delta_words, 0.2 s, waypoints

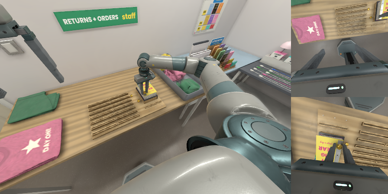R -9 544 534, 0 100 0, -87 0 -49, 30. L -325 184 209, 0 100 0, 89 0 46, 128. Base. Camera 1464, 0 75 66, 100 0 0

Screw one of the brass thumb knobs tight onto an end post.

R ccw 23 close 14 L right 0 B500500500
